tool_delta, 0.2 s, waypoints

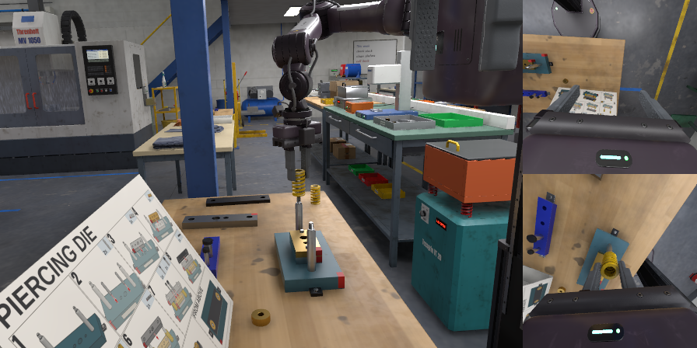R 78 242 922, 0 100 0, 84 -1 54, 31. L 153 -6 331, 0 100 0, 2 0 -100, 110. Base. Camera 431, -1 25 97, 100 4 0

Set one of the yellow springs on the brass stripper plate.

R500501507500500500469 B500500500
